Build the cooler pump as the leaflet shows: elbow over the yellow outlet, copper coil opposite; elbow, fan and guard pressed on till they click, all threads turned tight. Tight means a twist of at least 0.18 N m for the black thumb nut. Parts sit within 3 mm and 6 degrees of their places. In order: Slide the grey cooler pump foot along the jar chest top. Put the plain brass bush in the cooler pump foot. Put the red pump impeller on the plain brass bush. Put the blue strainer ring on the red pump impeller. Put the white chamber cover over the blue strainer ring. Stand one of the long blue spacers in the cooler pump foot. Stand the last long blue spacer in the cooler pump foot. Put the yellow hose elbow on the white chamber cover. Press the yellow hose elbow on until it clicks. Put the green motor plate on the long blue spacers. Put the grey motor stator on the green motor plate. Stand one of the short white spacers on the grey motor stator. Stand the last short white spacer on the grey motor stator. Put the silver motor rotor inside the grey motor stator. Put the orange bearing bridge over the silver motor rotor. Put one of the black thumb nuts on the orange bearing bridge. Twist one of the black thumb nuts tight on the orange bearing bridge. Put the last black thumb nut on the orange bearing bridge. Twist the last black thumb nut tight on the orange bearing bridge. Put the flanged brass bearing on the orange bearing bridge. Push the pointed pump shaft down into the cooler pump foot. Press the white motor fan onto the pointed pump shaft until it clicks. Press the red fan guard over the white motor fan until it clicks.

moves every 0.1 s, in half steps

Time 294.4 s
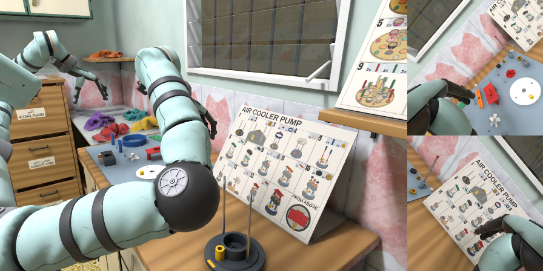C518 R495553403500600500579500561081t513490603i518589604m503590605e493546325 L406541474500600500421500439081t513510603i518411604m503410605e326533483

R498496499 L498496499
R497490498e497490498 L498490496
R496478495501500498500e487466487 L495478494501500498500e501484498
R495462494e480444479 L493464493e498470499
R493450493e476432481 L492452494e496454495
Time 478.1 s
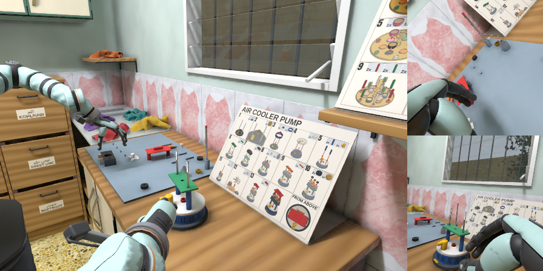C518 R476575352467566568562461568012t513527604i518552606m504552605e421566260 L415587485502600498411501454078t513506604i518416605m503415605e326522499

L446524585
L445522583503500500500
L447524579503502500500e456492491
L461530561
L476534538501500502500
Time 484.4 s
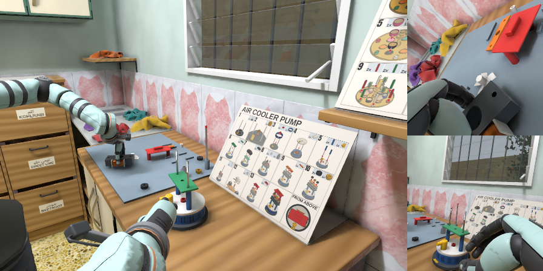C518 R476575352467566568562461568012t513527604i518552606m504552605e421566260 L418606496500600500508500400053t512495605i517430605m503430606e354535496

L507494492502474499500
L507506492
L507514492500496500500
L504508495
hold
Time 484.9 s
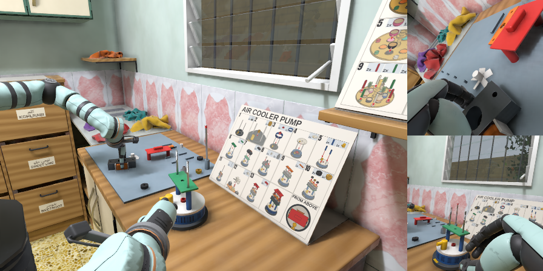C518 R476575352467566568562461568012t513527604i518552606m504552605e421566260 L421609494500600500521500402053t513495605i517430605m503430606e360537494

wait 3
L496494501
hold
hold
L494498499t501468494i500521497m501511498
Lt500489500i500507500m500504500
L497498500t500501500i500499500m500499500
Lt500501500
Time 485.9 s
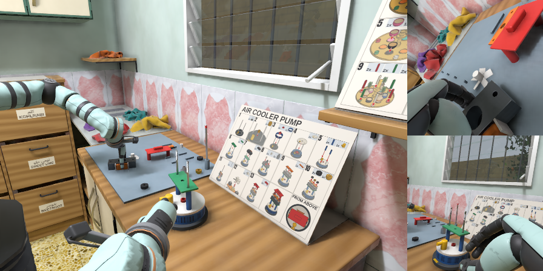C518 R476575352467566568562461568012t513527604i518552606m504552605e421566260 L421609494500600500520500402055t513497605i517429605m503429606e360537494

Lt500501500i500498500m500498500
Lt500502500i500498500m500498500
Lt500504500i500494500m500494500
Lt500509500i500489500m500489500
Li500490500m501490500
Lt500504500
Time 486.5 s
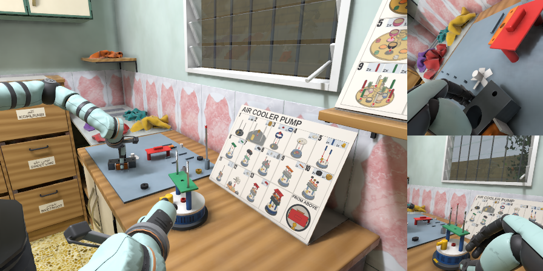C518 R476575352467566568562461568012t513527604i518552606m504552605e421566260 L421609494500600500520500402073t513505605i517419606m503420606e360537494

hold
hold
L497476500
L497454500
L497446500
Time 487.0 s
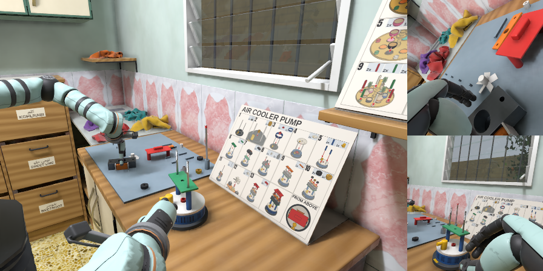C518 R476575352467566568562461568012t513527604i518552606m504552605e421566260 L421603494500600500520500402078t513506604i517416605m504416606e359534494

L497450500500506500500
L498468501500544500500
L497488500500582500500
L494498502500598500500i501500500
L495498504500602500500
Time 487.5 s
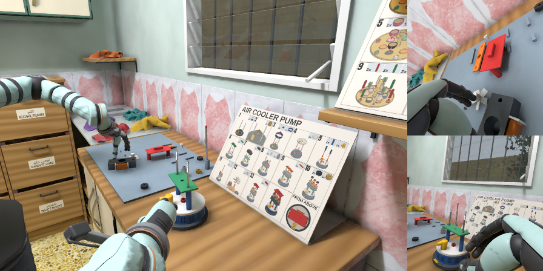C518 R476575352467566568562461568012t513527604i518552606m504552605e421566260 L420598494499600500461500408078t513506604i518416605m504416606e346533498

L497498500500604500500e418500514
L499498498499606498500
L497498500499604498500
L496498501497604500500
L497498502497598500500
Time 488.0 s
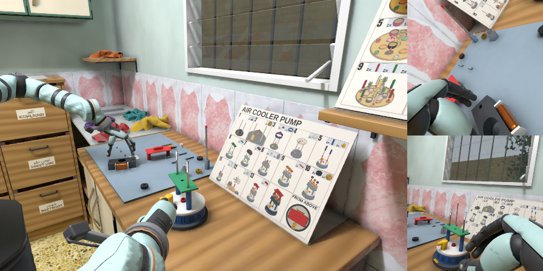C518 R476575352467566568562461568012t513527604i518552606m504552605e421566260 L420598494498600500402498482078t513506604i518416605m504416606e329532500

L500496503498592497500
L500496503498592497500e506536501
L501496502498598497500
L500498500496602498500
L499498498497604500500
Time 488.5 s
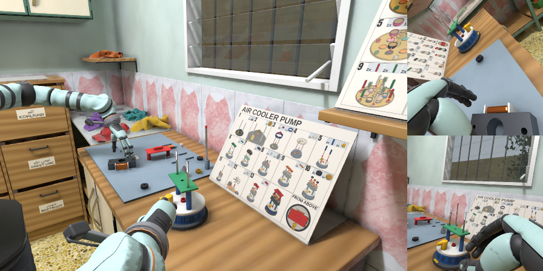C518 R476575352467566568562461568012t513527604i518552606m504552605e421566260 L420598494500600500426499568078t513506604i518416605m504416606e333540500

L499498498500604500500
L500498497500602500500
L500498497498572501500
L499498498500530500500
L496496498501506502500
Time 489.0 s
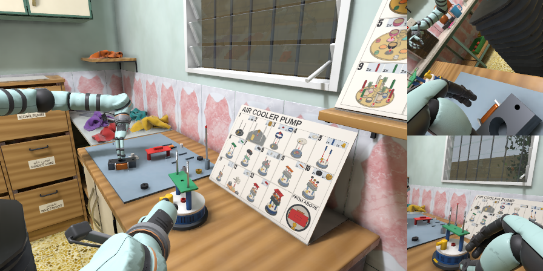C518 R477575352467566568562461568012t513527604i518552606m504552605e421566260 L421598494501600500480500598078t513506604i518416605m504416606e350545497

hold
hold
L494516499500498500500
L492536496500496500500
L492546496e500518497
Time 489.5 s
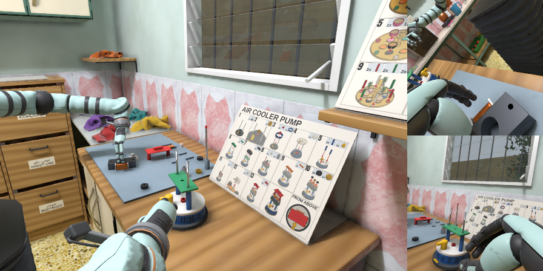C518 R476575352467566568562461568012t513527604i518552606m504552605e421566260 L420604493500600500478500598078t513506604i518416605m504416606e349547496

L494546499
L496530501
L496510498
hold
Lt500499500i500501500
Lt500495500i500505500m500504500
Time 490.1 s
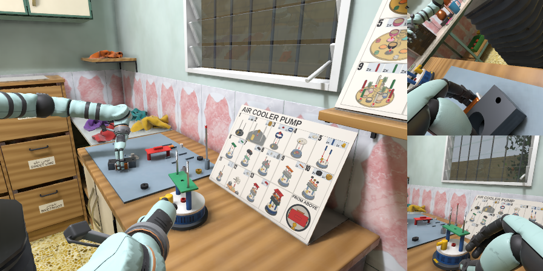C518 R476575352467566568562461568012t513527604i518552606m504552605e421566260 L419609493500600500478500598078t513506605i518416605m504416606e350550496

hold
Lt500496500i500504500
Lt500496500i500504500m500504500
Lt500496500i500504500m500504500
Lt500496500i500504500m500504500
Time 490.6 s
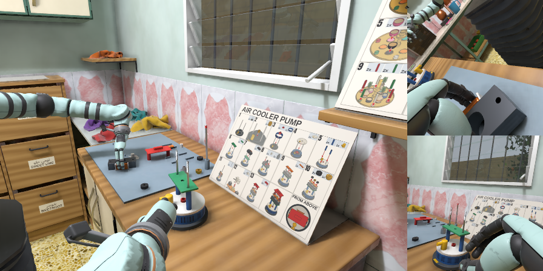C518 R476575352467566568562461568012t513527604i518552606m504552605e421566260 L419609493500600500478500598062t513498605i518424606m504423606e350550496

Lt500496500i500504500m500504500
Lt500496500i500504500m500505500
Lt500496500i500499500m500505500
L498498501t500496500m500500499
L498498501t500498500i500502500m500501499
Lt500483499i499513500m500507499
Lt502468494i499523497m500513498
Lt503461490i499527496m500515498
hold
Lt503461489i499527495m500516497
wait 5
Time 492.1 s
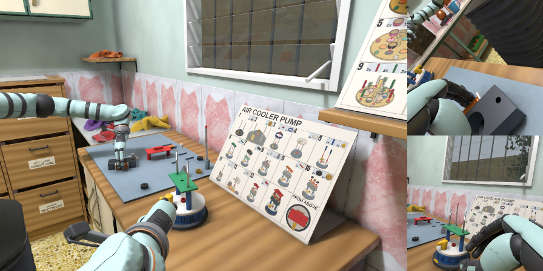C518 R476575352467566568562461568012t513527604i518552606m504552605e421566260 L419609494500600500478500598053t513492605i517427605m504427605e350550496

L500496500
hold
hold
L504470495
L510446487500498500500
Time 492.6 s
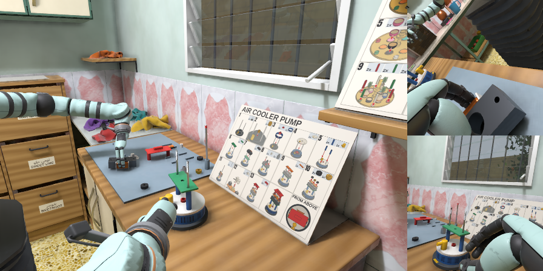C518 R476575352467566568562461568012t513527604i518552606m504552605e421566260 L420606493500600500478500598053t514492605i517427605m503427605e350549496

L518444477500488500500
L524448465500476500500
L533450453502468499500
L542450446502464499500
L547452443499464498500t501461488i500527495
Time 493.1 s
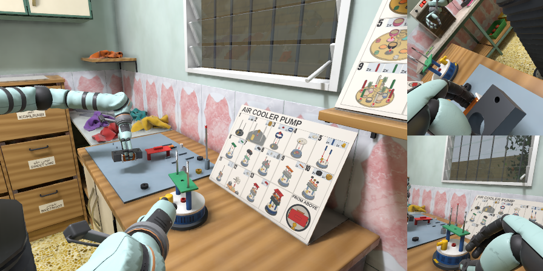C518 R476575352467566568562461568012t513527604i518552606m504552605e421566260 L430594482499600501453499588053t514492605i517427605m503427605e349543497

L549450441499464498500
L547450440499464498500e522468496
L547450440499462498500e525464494
L547450440499462498500e530464490
L547448440500464497500e536462485
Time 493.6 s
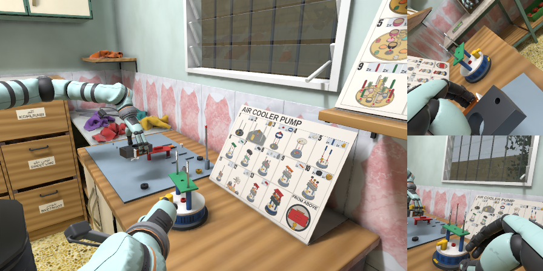C518 R476575352467566568562461568012t513527604i518552606m504552605e421566260 L444583466499600500425499567053t512492605i518428605m503427605e356535496

L546448441500464497500e537456483
L546450441500464497500
L547450440502464499500
L549448441500462500500
L547448443499462498500
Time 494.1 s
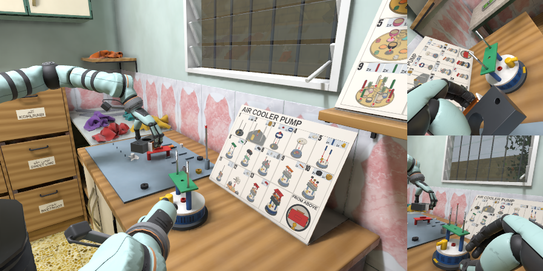C518 R477575352467566568562461568012t513527604i518552606m504552605e421566260 L458572449499600499407499537053t512492605i518428605m504427605e368522489

L546448441500464497500
L546448441502464499500
L547448443502464499500
L547450443503462498500
L547450443500462497500
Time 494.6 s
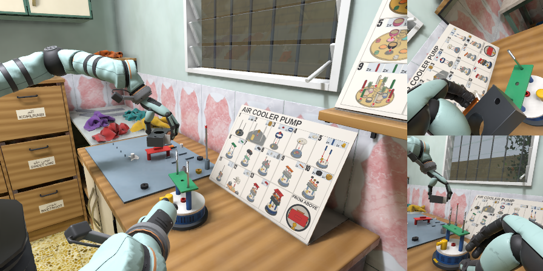C518 R477575352467566568562461568012t513527604i518552606m504552605e421566260 L471560433499600500400499503053t512492605i518428605m504427605e382509473

L547448443500464497500
L544448445502464499500t504461489e548466407
L539456451502462499500e541474407
L530464460503464498500e534484415
L522476469503468498500e525492427
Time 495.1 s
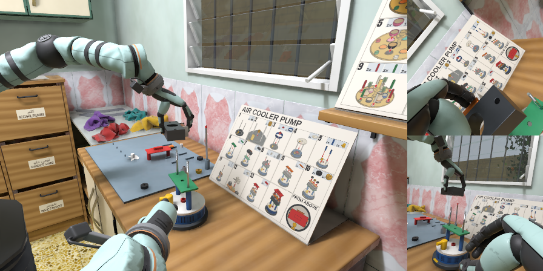C518 R477575352467566568562461568012t513527604i518552606m504552605e421566260 L483551420499600500405499469053t512493605i518428605m504427605e393502450

L518484474500474497500
L519508476500486497500
L521528474502496499500
L511540482
L501542492
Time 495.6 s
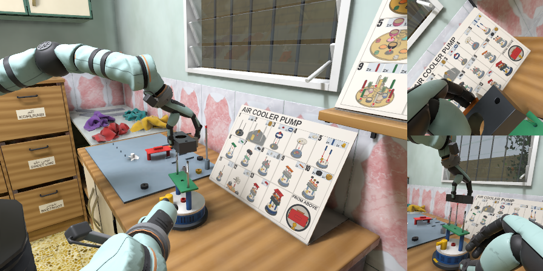C518 R477575352467566568562461568012t513527604i518552606m504552605e421565260 L488559413499600500408499460053t512493605i518428605m504427605e399506438

L496522501
L494500502
hold
hold
hold
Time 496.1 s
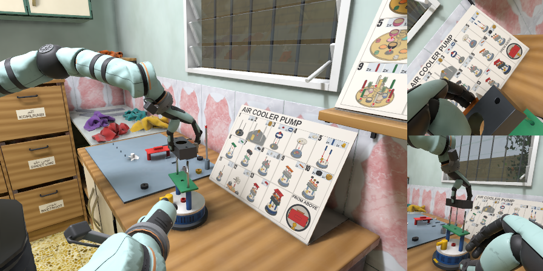C518 R476575352467566568562461568012t513527604i518552606m504552605e421565260 L488562414500600500408500460053t512493605i518428605m504427605e400508438

hold
hold
L491490502
hold
hold
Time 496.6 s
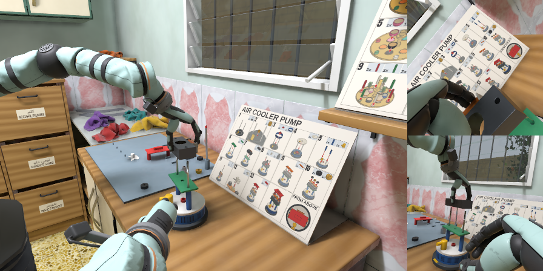C518 R477575352467566568562461568012t513527604i518552606m504552605e421565260 L488561414500600500408500460053t512493605i518428605m504427605e399508439

hold
L498494497501500502500
L499496496505498504500
L496498495
L495502496504500502500
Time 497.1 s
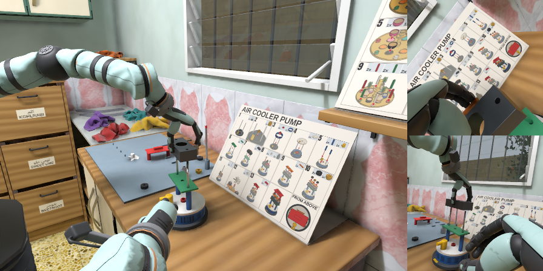C518 R477575352467566568562461568012t513527604i518552606m504552605e421565260 L488563413498600503408499460053t512493605i518428605m504427605e400509436

L494504499
L496506501
L496502501
Lt504460488
hold
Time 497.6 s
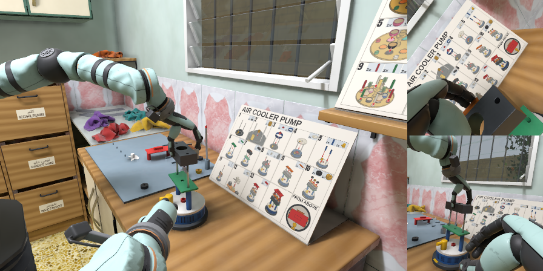C518 R477575352467566568562461568012t513527604i518552606m504552605e421565260 L488565413497600503408499460053t512493605i518428605m504427605e401511436

hold
hold
L493500500
L493510500
L494516502497500500500
L496516501
